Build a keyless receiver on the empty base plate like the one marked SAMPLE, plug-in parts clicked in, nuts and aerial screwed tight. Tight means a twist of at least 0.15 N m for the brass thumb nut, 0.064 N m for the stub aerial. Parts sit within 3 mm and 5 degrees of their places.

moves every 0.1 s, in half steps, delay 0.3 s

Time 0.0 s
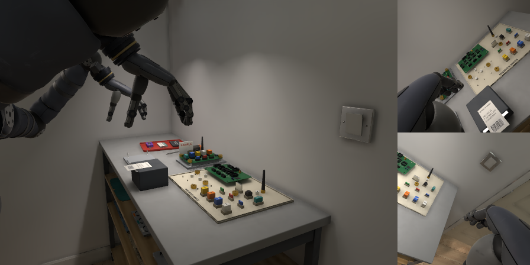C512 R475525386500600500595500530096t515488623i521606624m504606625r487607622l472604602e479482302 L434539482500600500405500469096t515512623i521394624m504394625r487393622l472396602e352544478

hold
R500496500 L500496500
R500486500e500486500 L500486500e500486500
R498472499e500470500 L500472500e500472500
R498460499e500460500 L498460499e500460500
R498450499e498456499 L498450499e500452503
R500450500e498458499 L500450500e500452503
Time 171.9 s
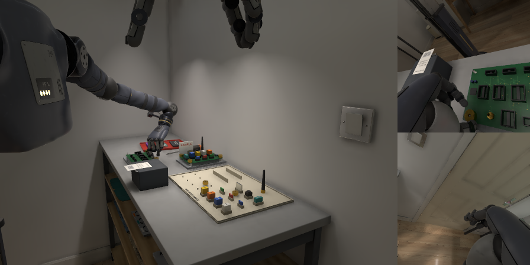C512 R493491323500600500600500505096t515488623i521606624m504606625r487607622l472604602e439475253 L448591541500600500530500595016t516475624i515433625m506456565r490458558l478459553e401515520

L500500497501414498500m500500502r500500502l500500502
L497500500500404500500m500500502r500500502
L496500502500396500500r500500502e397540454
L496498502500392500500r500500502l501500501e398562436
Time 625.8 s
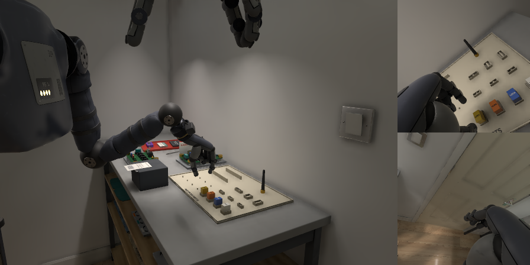C512 R493491323500600500600500505096t515488623i521606624m504606625r487607622l472604602e439475253 L504581454500600500410500455022t515479624i515427626m506456574r490460566l479461560e414569463

L512522484e510496510
hold
L499500502
hold
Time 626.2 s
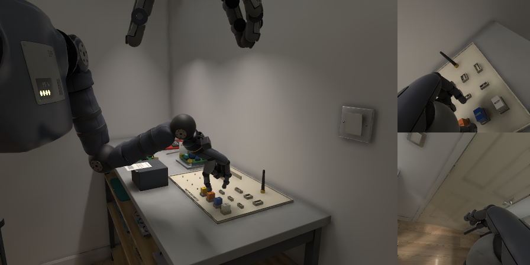C512 R493491322500600500600500505096t515488623i521606624m504606625r487607622l472604602e439475253 L511588441500600501410500456022t515479624i515427626m506456574r490460566l479461560e420569460

L499502502
L499518502
L499536502500502500500
L497534500
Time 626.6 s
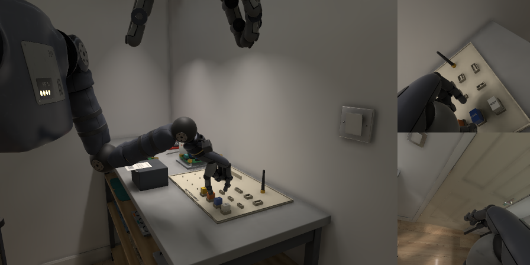C512 R493491323500600500600500505096t515488623i521606624m504606625r487607622l472604602e439475253 L512588441500600500410500456022t515479624i515427626m506456574r490460566l479461560e420569460

L497522500
L500510500
hold
hold
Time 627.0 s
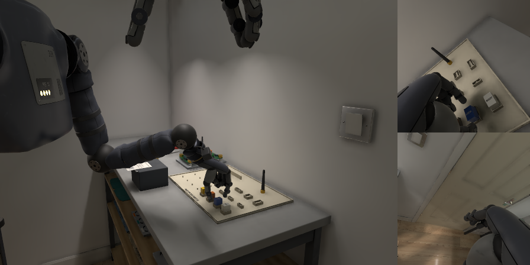C512 R493491323500600500600500505096t515488623i521606624m504606625r487607622l472604602e439475253 L511595441500600500410500457022t515479624i515427626m506456574r490460566l479461560e417569460

Lt500496500i500505500
Li500506500
Lt500496500i500506499
Lt500496500i500507499
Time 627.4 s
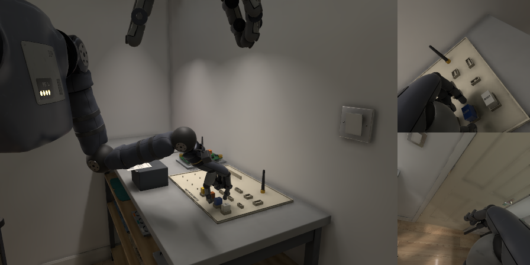C512 R493491323500600500600500505096t515488623i521606624m504606625r487607622l472604602e439475253 L511595441500600500410500456021t515478624i515428626m506456574r490460566l479461560e417569460

Li500505500
Lt500497500
Lt500496500i500499500
Lt500496500
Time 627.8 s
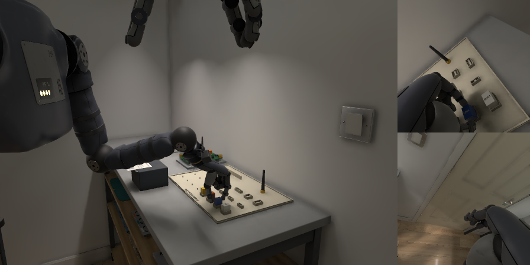C512 R493491323500600500600500505096t515488623i521606624m504606625r487607622l472604602e439475253 L511595441500600500410500456012t515473624i515436625m506456574r490460566l479461560e417569460

Lt500496500
Lt500495499i501508498
Lt501484494i503521493m500500497r500500497l500499498
Lt503472488i505531487l501500497
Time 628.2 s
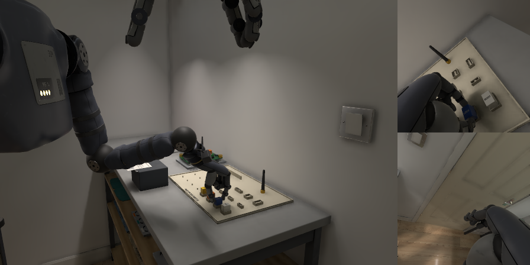C512 R493491323500600500600500505096t515488623i521606624m504606625r487607622l472604602e439475253 L511595441500600500410500456010t515470624i515434625m506456574r490460566l479461560e417569460

Lt504469486i506531485m500500497r500500497l501500497
Lm500500497r500500497l501499497
Lm500500497r500500497l501500497
Lm500500497r500500497l500500498
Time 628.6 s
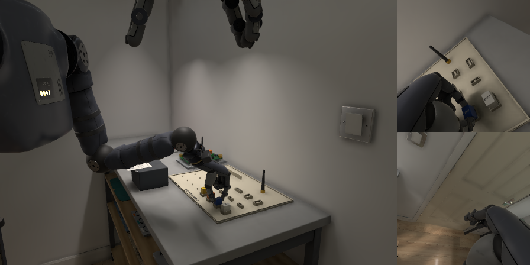C512 R493491323500600500600500505096t515488623i521606624m504606625r487607622l472604602e439475253 L511595441500600500410500456007t515468624i516438625m506456572r490460564l479461558e417569460

Lm500500497r500500497l500500498
L500496500
L499480502m500500497r500499497l500499498
L495462506
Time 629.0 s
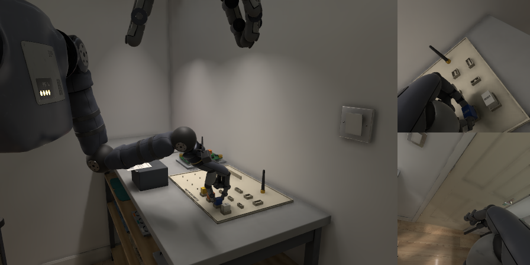C512 R493491323500600500600500505096t515488623i521606624m504606625r487607622l472604602e439475253 L511595441500600500410500456006t515468624i515438625m506456568r490460560l479461554e417569460

L482448527m500500497
L467440550m500499498r499499499l500499499
L454448568499500502500
L445462579e455486559
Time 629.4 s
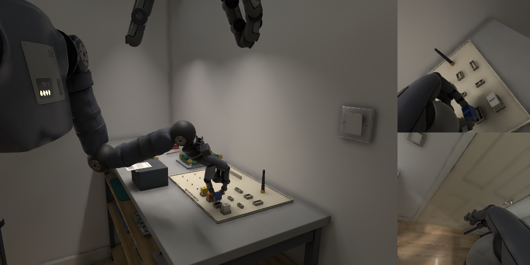C512 R493491322500600500600500505096t515488623i521606624m504606625r487607622l472604602e439475253 L510588443500600500410501456006t515468624i515438625m507456564r491459557l479460552e417569462

L443470582r500499499l500499499e445480563
L443476585
L443480585
L442484584
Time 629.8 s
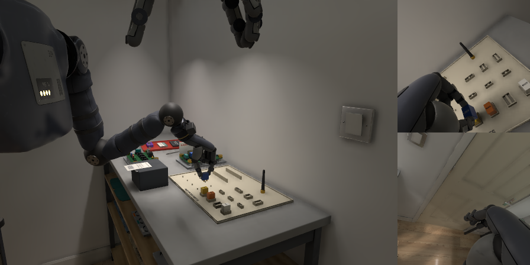C512 R493491323500600500600500505096t515488623i521606624m504606625r487607622l472604602e439475253 L498578460500600500410500456007t515468624i515438625m507455563r490458556l478459551e408566474

L442488584
L443490585
L442492587
L440494585
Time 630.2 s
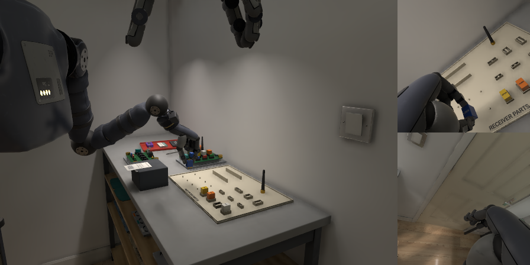C512 R493491323500600500600500505096t515488623i521606624m504606625r487607622l472604602e439475253 L487575476500600500410500457007t515468624i515438625m507455563r490458556l478458551e395561482

L440494585
L442496587
L442498587
L442502587502500501500
